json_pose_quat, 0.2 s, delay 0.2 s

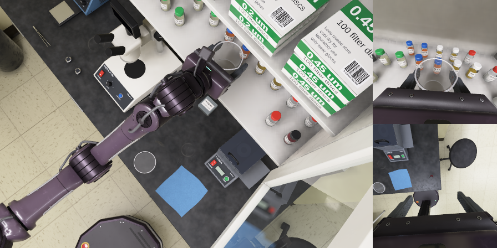R 540 -226 366, 0 0 -100, 0 -100 0, 110. L 802 191 627, 88 10 -46, 11 -99 0, 72. Camera 489 -17 1400, 16 18 -97, 77 -64 0
{"right": {"position": [0.540, -0.226, 0.366], "rotation": [0.000, -1.000, 0.000, 0.001], "gripper": 0.110}, "left": {"position": [0.802, 0.191, 0.627], "rotation": [0.029, -0.852, -0.047, -0.521], "gripper": 0.072}}

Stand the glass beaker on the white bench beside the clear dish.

{"right": {"rotation": [0.000, -1.000, 0.000, 0.000]}, "left": {"position": [0.803, 0.192, 0.632], "rotation": [0.027, -0.851, -0.049, -0.523], "gripper": 0.066}}
